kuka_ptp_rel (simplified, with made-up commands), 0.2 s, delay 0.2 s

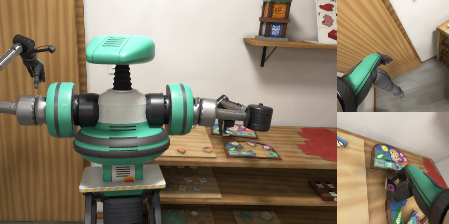R joints 116 103 -116 112 49 -64 66, 434 -543 70, 1 0 -100, 71 -70 1, 19, tips 15 22 124, 15 68 126, 6 45 63, -10 43 56, -22 42 51. L joints 90 88 -46 115 88 -88 27, 447 373 329, 1 0 -100, -100 0 -1, 96, tips 15 12 123, 21 -106 124, 4 -106 125, -13 -107 122, -28 -104 102. Torso joints 215. Base. Camera -942 15 681, 93 -17 -33, -16 -99 5

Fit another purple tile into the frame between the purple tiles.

R: PTP_REL {A1 3.14, A2 1.73, A3 -1.91, A4 -10.23, A5 10.61, A6 6.07, A7 -20.25}
R: GRIP(4.4)
L: PTP_REL {A1 -0.31, A2 0.22, A3 -0.26, A4 0.22, A5 -0.06, A6 0.45, A7 0.07}
SET_torso({t1 2.1})
